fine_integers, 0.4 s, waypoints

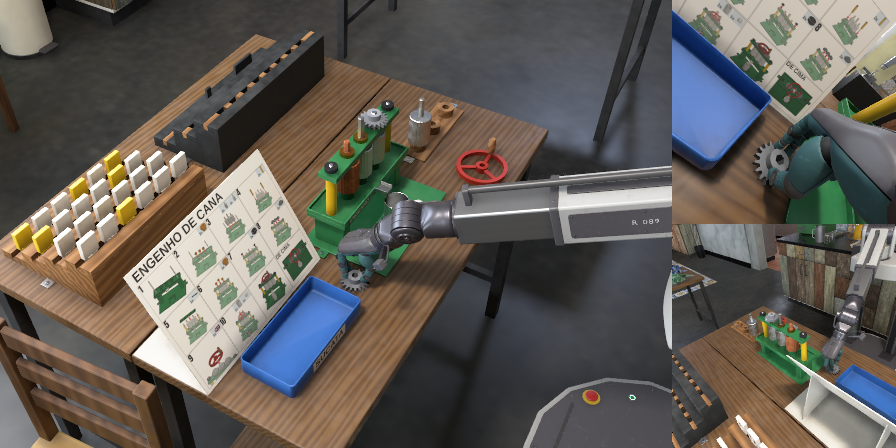R 743 186 29, -1 0 -100, 100 -2 -1, 25, tips 16 26 122, 25 65 123, 6 65 123, -8 28 64, -17 31 56. Base. Camera 215 1208 1324, 35 -62 -70, -87 -49 0
74255,18580,2873,-22413,-21959,74,2458,1589,2571,12228,2468,6517,12315,630,6541,12279,-776,2841,6438,-1703,3109,5628,0,0,0

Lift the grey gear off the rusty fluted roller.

74326,18501,3950,-22415,-21959,80,3226,1572,2047,12226,2480,7062,12315,662,7102,12263,-779,2814,6485,-1664,3114,5689,4,4,0
